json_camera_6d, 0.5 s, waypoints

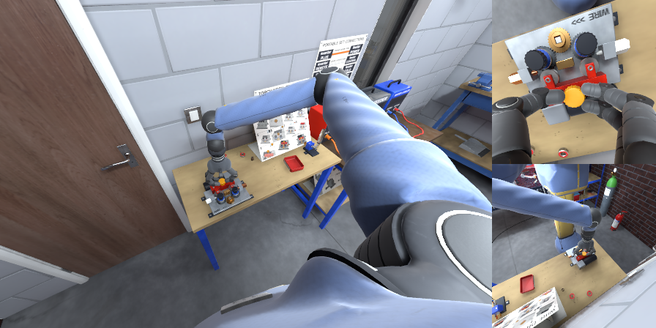R -125 96 931, 0 69 72, -99 11 -10, 26, tips 0 -26 158, 15 21 160, -15 24 160. Base. Camera 817, 0 -69 -72
{"arm": {"position": [-0.125, 0.096, 0.931], "rotation": [0.148, 0.712, -0.686, -0.989, 0.107, -0.101], "gripper": 0.026, "thumb": [0.000, -0.026, 0.158], "index": [0.015, 0.021, 0.160], "middle": [-0.015, 0.024, 0.160]}, "base": [0.000, 0.000, 0.000]}

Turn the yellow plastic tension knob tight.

{"arm": {"position": [-0.127, 0.095, 0.933], "rotation": [-0.597, 0.581, -0.553, -0.802, -0.426, 0.419], "gripper": 0.011, "thumb": [0.000, -0.010, 0.150], "index": [0.015, 0.007, 0.153], "middle": [-0.015, 0.009, 0.154]}, "base": [0.000, 0.000, 0.000]}
